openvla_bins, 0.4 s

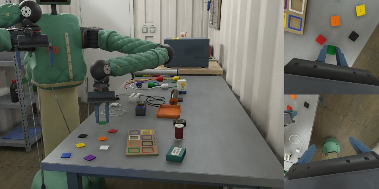R -435 -121 1097, 1 97 26, -90 12 -42, 110. L -166 107 1112, 3 100 1, -100 3 -5, 29. Camera 429, -2 -97 -25

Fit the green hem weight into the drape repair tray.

128 128 128 128 128 128 255 166 136 68 138 130 129 0
